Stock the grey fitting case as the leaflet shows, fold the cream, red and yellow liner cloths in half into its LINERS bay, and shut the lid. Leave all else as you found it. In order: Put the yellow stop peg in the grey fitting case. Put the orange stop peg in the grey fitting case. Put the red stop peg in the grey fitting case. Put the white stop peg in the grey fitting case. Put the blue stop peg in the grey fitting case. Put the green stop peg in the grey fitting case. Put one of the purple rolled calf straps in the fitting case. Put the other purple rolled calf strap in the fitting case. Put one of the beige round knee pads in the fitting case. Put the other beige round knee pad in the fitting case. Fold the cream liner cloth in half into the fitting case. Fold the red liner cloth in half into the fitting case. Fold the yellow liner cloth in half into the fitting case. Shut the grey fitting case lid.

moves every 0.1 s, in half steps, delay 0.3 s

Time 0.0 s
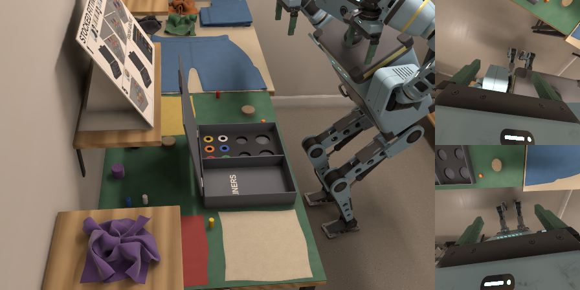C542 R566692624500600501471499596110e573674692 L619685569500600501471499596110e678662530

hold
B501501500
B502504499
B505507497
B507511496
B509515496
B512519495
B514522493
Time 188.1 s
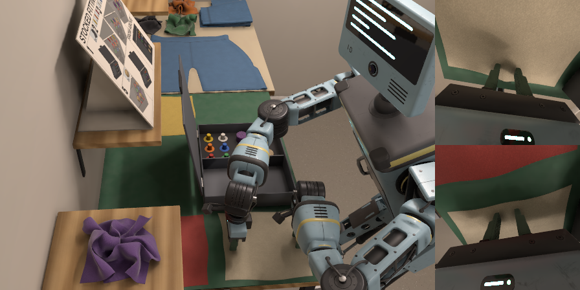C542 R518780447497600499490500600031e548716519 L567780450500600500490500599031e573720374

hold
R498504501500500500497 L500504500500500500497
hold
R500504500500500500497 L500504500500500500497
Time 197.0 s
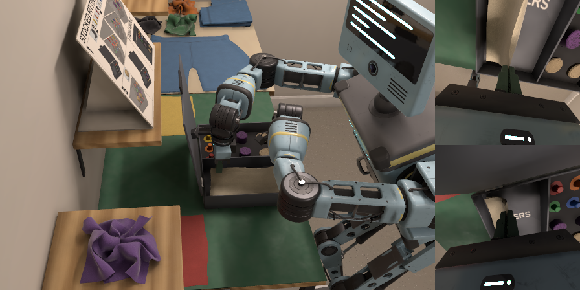C542 R507757500497600499490501600002e543705571 L556757505500600500490500600002e553704429

hold
hold
R498500501 L500500500
R498506510 L499506508
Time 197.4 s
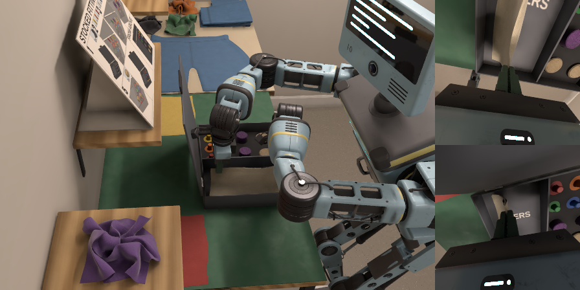C542 R507757500497600499490500600002e543705571 L556757505500600500490500600002e553704429

R498516520 L498516520
R499524527 L497524528
R499528530 L497526531
R497532531 L497530531e503510529
R497536531e508508525 L497536531e504514530
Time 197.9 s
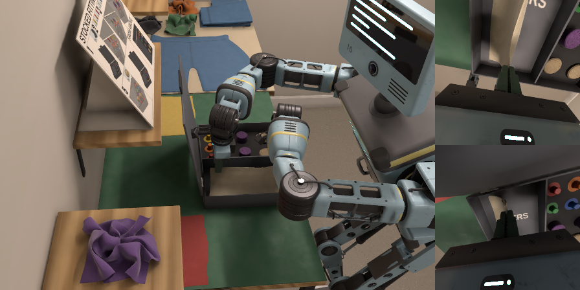C542 R507759503497600499490500600002e543706572 L556759508500600500490500600002e553705431

R497540531 L497540531e506520532
R497540528 L497542528e506522526
R498540523 L498540523e505520522
R498536520 L500536518
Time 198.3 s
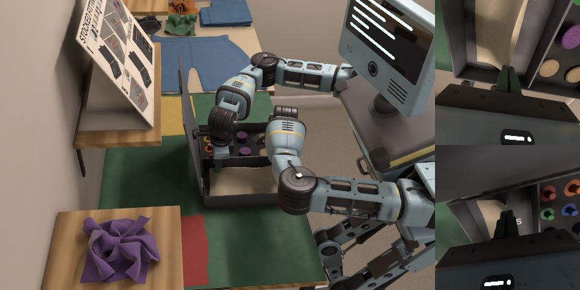C542 R506766510497600499490500600002e545709578 L555766515500600499490501600002e554708438

R497532515 L499530514
R499528511 L500526513
R499516506 L499516506
hold
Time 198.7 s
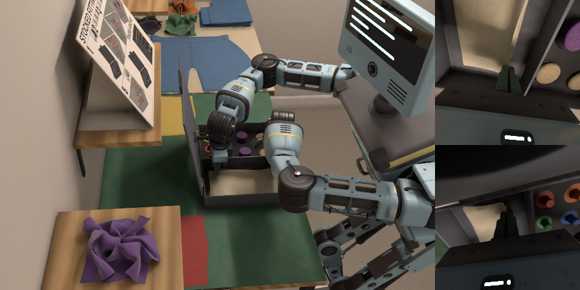C542 R506775515497600499490501600002e547712582 L555775520500600500490500600002e555713443

hold
hold
hold
hold
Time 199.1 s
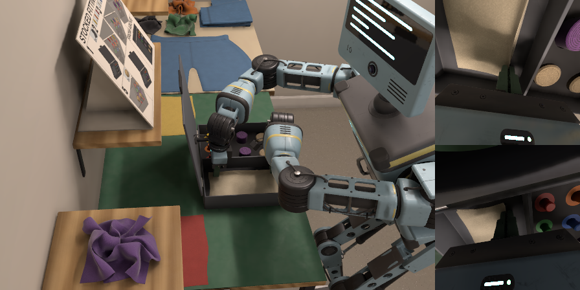C542 R506777516497600499490501600002e547714583 L555777521500600500490500600003e556715445

R500500500500500500522 L500502500500500500522
hold
hold
hold
hold
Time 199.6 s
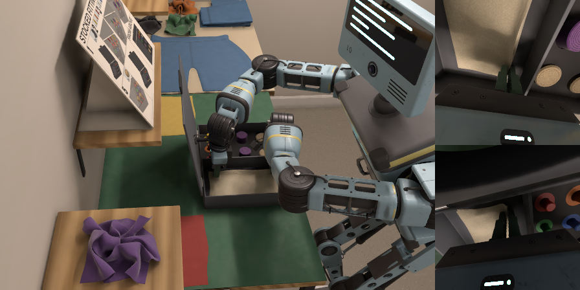C542 R506777516497600499490501600014e547714583 L555777521500600500490500600012e556715445

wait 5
R500486500 L500486500
R500472500 L500472500
R500460500 L499462498
R500456500 L499456498
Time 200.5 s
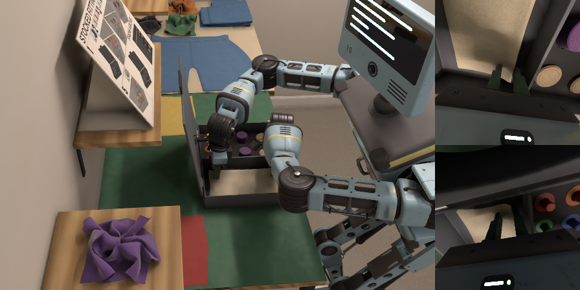C542 R506777516497600499490501600024e547714583 L555777521500600500490500600025e556715445

R502450499 L499450498
R503448497 L499446496
R507448499 L498448491e497468490
R510454499 L497454487e497470487
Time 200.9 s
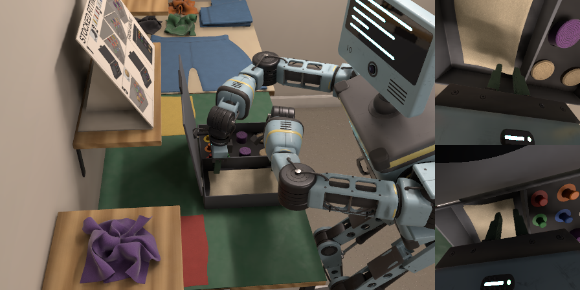C542 R506770516497600499490501600024e547711583 L555770521500600500490500600025e555711444

R513462497 L497464487e497478484
R512470498 L495472488
R507484499 L496484493
R502494499
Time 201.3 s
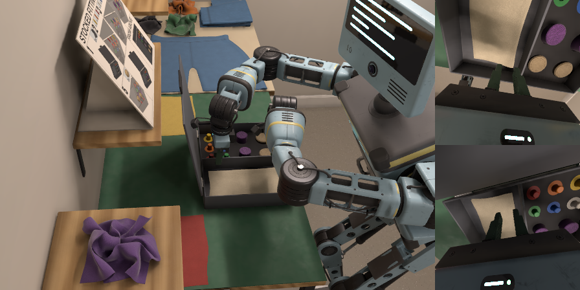C542 R507759516497600499490501600024e547705584 L554758519500600500490500600025e555705442

hold
hold
hold
L502496477500498500518
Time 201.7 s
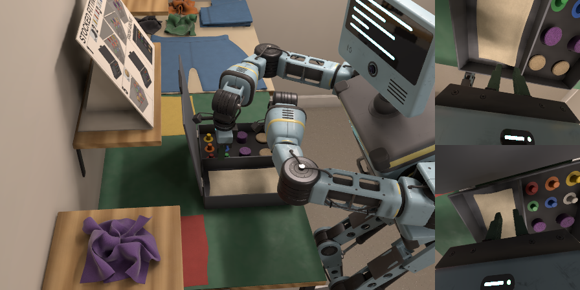C542 R509754516497600499490500600024e547704584 L554754518500600500490500600025e554703441

L503492453
L500490440
L496492439
L493492435
L490492432e501492429
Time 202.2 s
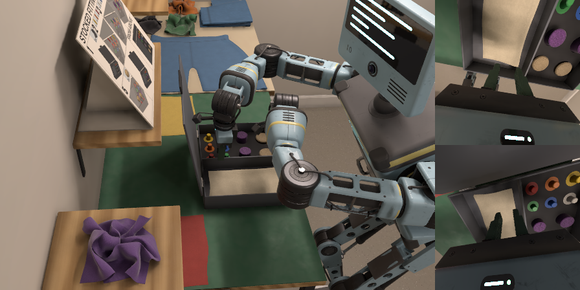C542 R509754516497600499490500600024e547704584 L554754513500600500489500599040e554703436

L487492428
L483494423
L479498421
L472500419
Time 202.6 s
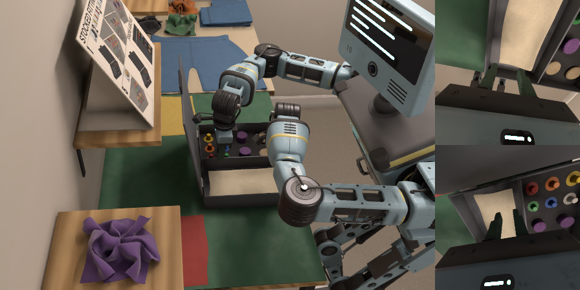C542 R509754516497600499490500600024e547704584 L553752499500600500489500599043e553702422

L460500418
L449502415
L438506414
L429508416e524500444
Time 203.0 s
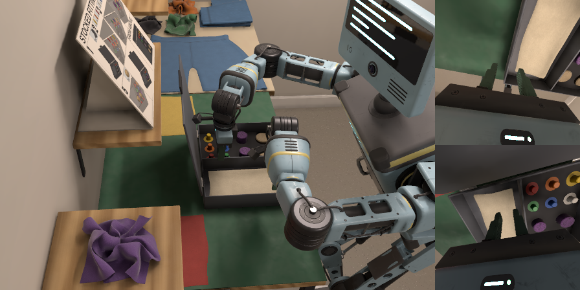C542 R509755516497600499490500600024e547704584 L548751481500600500489500599043e556702405

L424510425e518498462
L424510434
L427510447
L430512454
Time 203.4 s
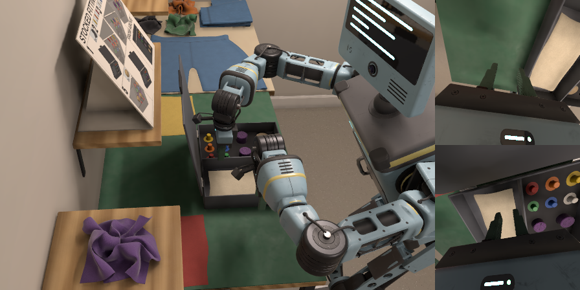C542 R509755515497600499490500600024e547704584 L535752463500600501490499599043e561704390

L438514466498500501500
L443516475
L446520480
L449524483
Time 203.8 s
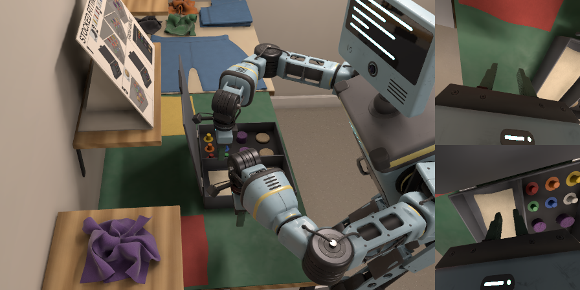C542 R509754516497600499490500600024e547704584 L519754450500600501490499599043e563705386

L452528486e490504522
L457524489
L474514493
hold
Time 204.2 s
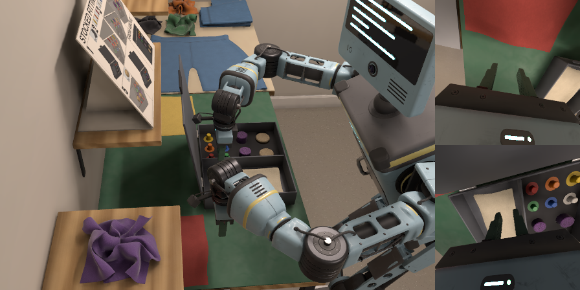C542 R509755516497600499490500600024e547704584 L507759445500600500490500599043e561707390

L500500500500500500500
hold
hold
hold
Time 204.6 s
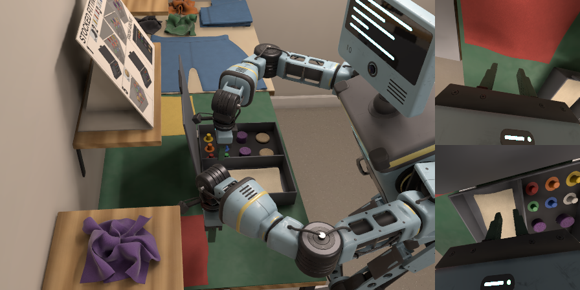C542 R509754516497600499490500600024e547704584 L501762443500600500490500599043e560708393

hold
L494506499
L488512502
L485518504
L484520503
L483524501
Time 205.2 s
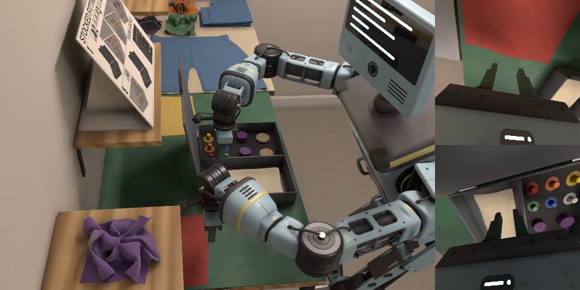C542 R509754516497600499490500600024e547704584 L500762443500600500490500599043e560708393

L483528501
L486530502
L487532500
L490532501
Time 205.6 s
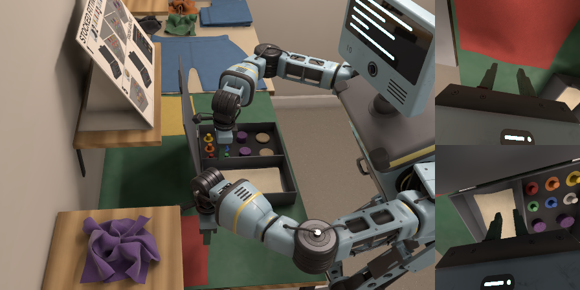C542 R509754516497600499490500600024e547704584 L497767444500600500490500599043e558710397

L492530499
L493528498
L494526499
L498522501
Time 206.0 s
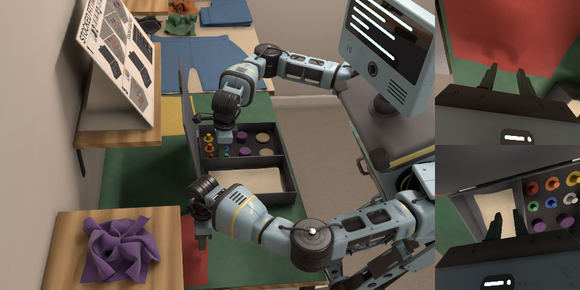C542 R509755516497600499490500600024e547704584 L494774444500600500490500599043e557714400

L498518501
hold
hold
hold
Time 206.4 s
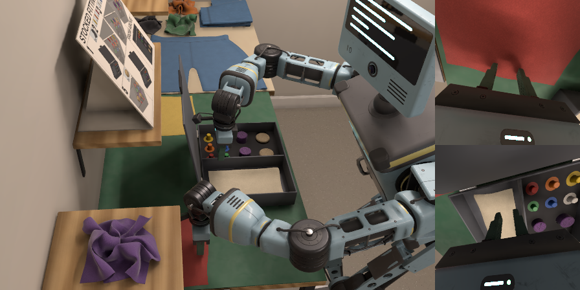C542 R509755516497600499490500600024e547704584 L493779444500600500490500599043e557717402

L500506500499500498497
hold
L499506498500500500497
hold
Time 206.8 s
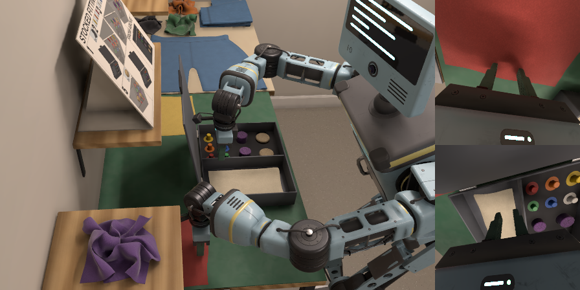C542 R509754516497600499490500600024e547704584 L493780444500600500489500599043e557717402

L500506497498500501497
hold
L500506497500500500497
hold
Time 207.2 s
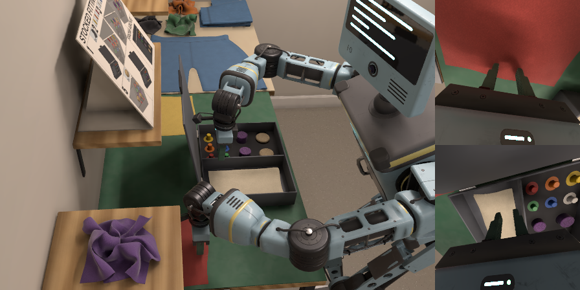C542 R509754516497600499490500600024e547704584 L493780444500600500490500599035e557717403

L500506497499500498497
L500506497
L500506497500500500497
hold
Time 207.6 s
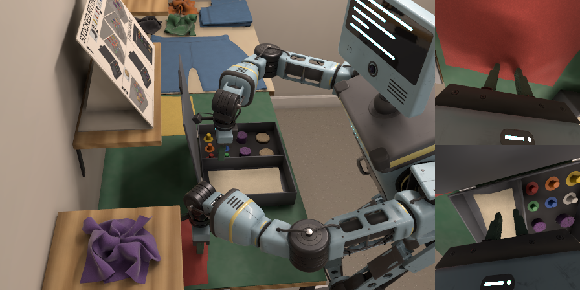C542 R509754516497600499490500600024e547704584 L493780444500600501490499599030e557717402

L500506497498500501497
hold
L500506497499500498497
hold
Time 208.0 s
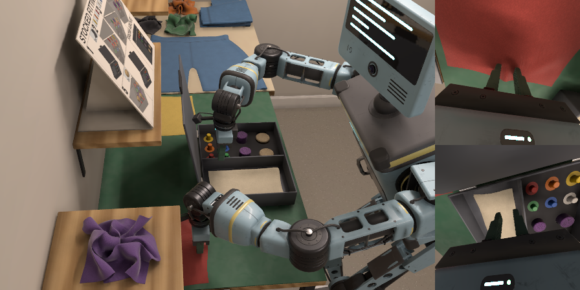C542 R509754516497600499490500600024e547704584 L493780444500600501490499599026e557717402

L500506497500500500497
hold
L502506499500500500497
hold
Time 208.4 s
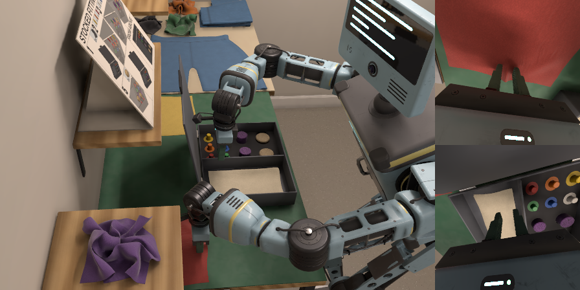C542 R509754516497600499490500600024e547704584 L493780444500600500490500599021e557717403

L502506499499500498497
hold
L502506499500500500497
hold
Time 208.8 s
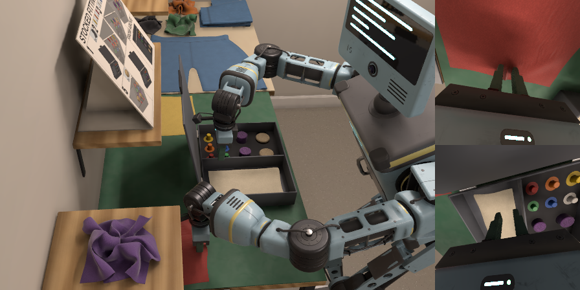C542 R509754516497600499490500600024e547704584 L493780444500600500490500599016e557717402

L502506499500500500497
hold
L502506499499500498497
hold
